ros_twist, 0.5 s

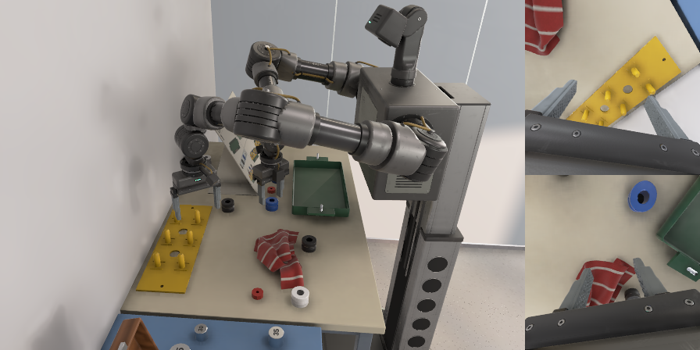R 411 -5 120, -1 0 -100, -77 -64 0, 62. L 613 168 185, -1 0 -100, 87 50 0, 104. Base. Camera 409 1119 838, 2 -87 -49, -100 -3 0

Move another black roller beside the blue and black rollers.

right_twist: {linear: {x: -0.001, y: 0.003, z: 0.001}, angular: {x: 0.00, y: 0.00, z: 0.00}}
right_gripper: {position: 0.062}
left_twist: {linear: {x: -0.002, y: 0.004, z: 0.001}, angular: {x: 0.00, y: 0.00, z: 0.00}}
left_gripper: {position: 0.104}
cmd_vel: {linear: {x: -0.164, y: -0.019}, angular: {z: 0.472}}
